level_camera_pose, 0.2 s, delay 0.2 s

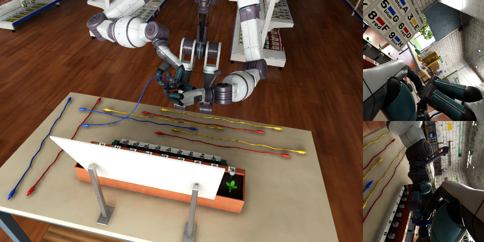R -36 620 911, -26 68 -69, 90 -8 -43, 7, tips 24 35 133, 27 72 135, 8 54 93. L -41 635 921, -89 0 45, 45 -1 89, 0, tips 24 -44 133, 32 -68 136, 9 -56 79. Base. Camera 861, 3 66 75, 100 -4 0
R491655478474568431590492457007t500500500i500500500m500500500 L490659480411500545545499589000t500500500i500500500m500500500 B500500500

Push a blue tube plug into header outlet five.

R491655478473568431590492457005i501493500m500500501 Lt504486492i499513493
